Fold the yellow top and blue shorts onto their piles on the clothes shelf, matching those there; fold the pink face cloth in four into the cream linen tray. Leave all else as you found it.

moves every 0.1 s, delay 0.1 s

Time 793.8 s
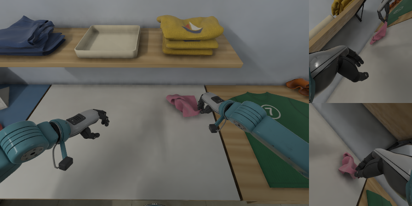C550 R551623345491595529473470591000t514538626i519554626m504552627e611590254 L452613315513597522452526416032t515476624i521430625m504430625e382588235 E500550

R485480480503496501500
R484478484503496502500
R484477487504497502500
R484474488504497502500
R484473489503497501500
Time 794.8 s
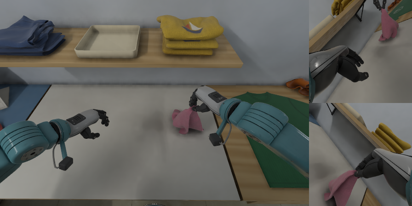C550 R534597329483591539463458583000t514538626i519554626m504552627e610590255 L452613315513597522452526416032t515476624i521430625m504430625e382588235 E500550

R494489499501499501500e499497509
R497493500e499498504
Re499499501
hold
hold
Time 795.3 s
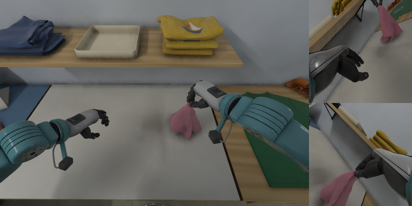C550 R531592329481590540463456581000t514538626i519554626m504552627e609590259 L452613315513597522452526416032t515476624i521430625m504430625e382588235 E500550

hold
hold
hold
B495501500
B482504500
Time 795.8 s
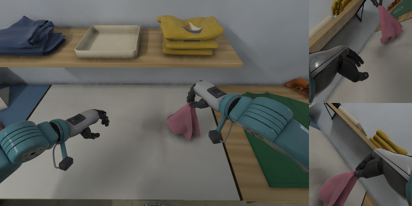C550 R531592329481590540463456581000t514538626i519554626m504552627e609590259 L452613315513597522452526416032t515476624i521430625m504430625e382588235 E500550

B467508500
B456510501
B453510501
B458509500
B471507500
